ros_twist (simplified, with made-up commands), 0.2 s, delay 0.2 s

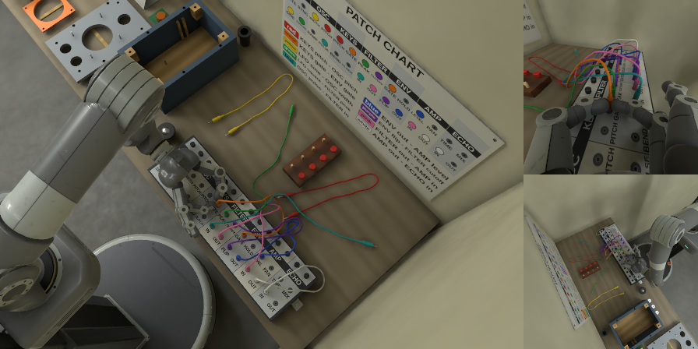R 441 -128 75, 2 -93 -36, -100 -3 1, 3, tips 0 -15 158, 30 95 177, 0 11 161, -30 96 175. Base. Camera 311 -425 1184, 23 22 -95, 66 -75 -2

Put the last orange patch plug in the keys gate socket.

twist: {linear: {x: 0.000, y: 0.001, z: -0.007}, angular: {x: 0.00, y: 0.00, z: 0.00}}
gripper: {position: 0.001}
thumb: {thumb_x: 0.000, thumb_y: 0.000, thumb_z: 0.000}
index: {index_x: 0.000, index_y: 0.000, index_z: 0.000}
middle: {middle_x: 0.000, middle_y: 0.000, middle_z: 0.000}
ring: {ring_x: 0.000, ring_y: 0.000, ring_z: 0.000}
cmd_vel: {linear: {x: 0.000, y: 0.000}, angular: {z: 0.00}}
